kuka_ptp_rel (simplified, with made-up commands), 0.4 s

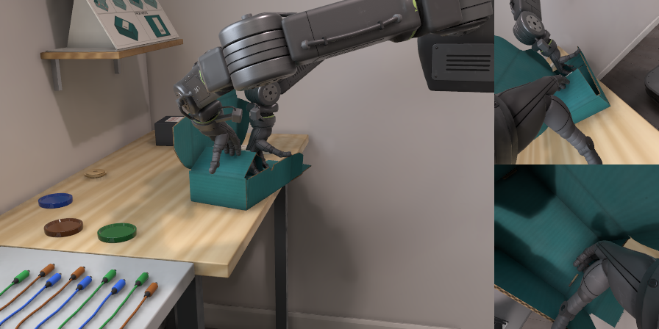R joints 79 30 -113 80 83 -60 62, 492 -136 807, -58 8 -81, 80 -10 -58, 81, tips 12 -32 89, 16 64 104, 3 62 105, -10 65 103, -24 61 92. L joints 76 39 -97 87 109 -46 -53, 510 90 883, 0 0 -100, -5 100 0, 81, tips 13 31 89, 18 -111 90, 2 -110 91, -11 -112 88, -26 -106 69. Torso joints 757. Base. Camera 20 1153 1221, 37 -89 -28, -93 -37 -3

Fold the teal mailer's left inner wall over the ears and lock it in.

R: PTP_REL {A1 -0.01, A2 -0.04, A3 0.01, A4 -0.07, A5 0.03, A6 -0.01, A7 -0.04}
L: PTP_REL {A1 -4.71, A2 0.35, A3 4.90, A4 -2.62, A5 5.83, A6 1.02, A7 -8.05}
L: SET_thumb({thumb_x 0.7, thumb_y -11.0, thumb_z 8.8})
L: SET_index({index_x -0.1, index_y 15.0, index_z 11.1})
L: SET_middle({middle_x 0.1, middle_y 14.0, middle_z 10.8})
L: SET_ring({ring_x 0.0, ring_y 15.2, ring_z 10.7})
L: SET_little({little_x 2.3, little_y 10.6, little_z 11.1})
